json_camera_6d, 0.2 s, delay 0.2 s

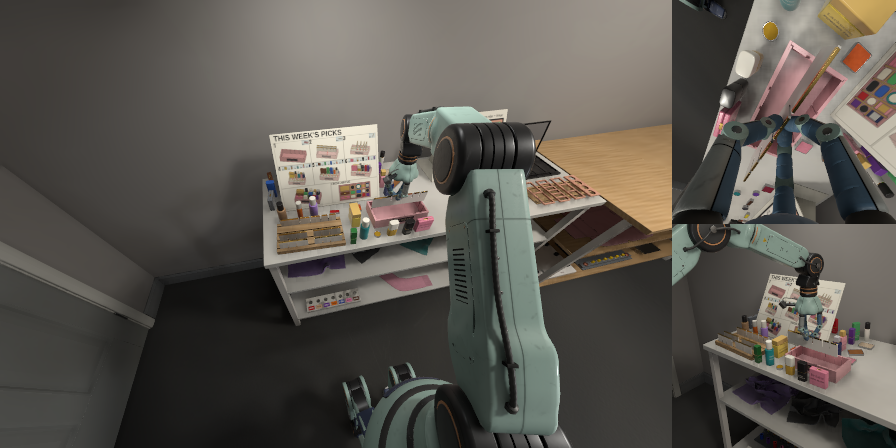R 224 -106 823, 0 64 76, -20 -75 63, 1, tips 0 -10 146, 6 4 146, -6 4 146. Base. Camera 693, 0 -64 -77
{"arm": {"position": [0.224, -0.106, 0.823], "rotation": [-0.979, 0.156, -0.132, -0.204, -0.749, 0.631], "gripper": 0.001, "thumb": [0.000, -0.010, 0.146], "index": [0.006, 0.004, 0.146], "middle": [-0.006, 0.004, 0.146]}, "base": [0.000, 0.000, 0.000]}

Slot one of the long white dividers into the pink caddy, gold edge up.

{"arm": {"position": [0.236, -0.094, 0.843], "rotation": [-0.979, 0.159, -0.128, -0.205, -0.750, 0.629], "gripper": 0.000, "thumb": [0.000, -0.001, 0.142], "index": [-0.004, -0.002, 0.140], "middle": [0.003, -0.002, 0.140]}, "base": [0.000, 0.000, 0.000]}
